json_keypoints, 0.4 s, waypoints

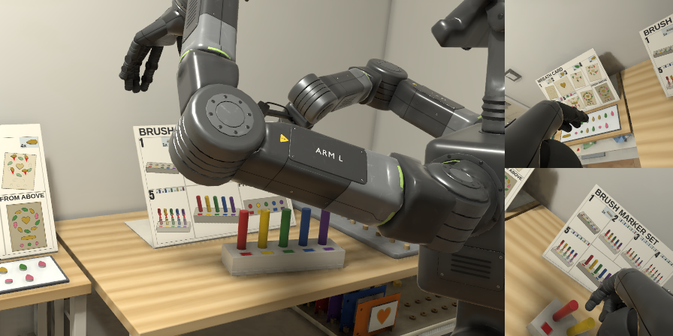R 462 26 219, 5 -1 -100, 93 -36 5, 22, tips 15 21 124, 15 72 125, 6 43 74, -10 40 66, -22 39 59. L 499 283 417, 0 0 -100, -100 0 0, 96, tips 15 12 123, 21 -106 124, 4 -106 125, -13 -107 122, -28 -104 102. Base. Camera -176 999 543, 55 -80 -25, -81 -58 8
{"right": {"points": [456.1, 27.4, 338.6, 442.5, 33.8, 217.8, 481.3, 19.0, 219.8], "thumb": [15.2, 21.2, 124.2], "index": [15.1, 72.4, 125.4], "middle": [6.0, 43.4, 74.2], "ring": [-10.3, 40.4, 65.6], "little": [-21.7, 39.3, 59.4]}, "left": {"points": [498.9, 283.0, 537.1, 440.6, 283.1, 417.3, 556.6, 283.1, 417.0], "thumb": [15.0, 12.0, 123.1], "index": [21.1, -105.7, 124.2], "middle": [4.0, -106.2, 125.3], "ring": [-12.6, -106.9, 121.5], "little": [-28.2, -104.4, 102.2]}, "base": [0.0, 0.0, 0.000]}

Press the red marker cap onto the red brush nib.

{"right": {"points": [443.4, 32.4, 347.5, 429.1, 38.6, 226.7, 468.1, 23.7, 228.5], "thumb": [15.6, 21.7, 124.2], "index": [14.9, 72.2, 125.3], "middle": [5.9, 43.3, 74.1], "ring": [-10.3, 40.4, 65.7], "little": [-21.5, 39.3, 59.4]}, "left": {"points": [499.5, 282.5, 537.3, 441.2, 282.6, 417.4, 557.2, 282.6, 417.1]}, "base": [0.1, 0.0, 0.000]}
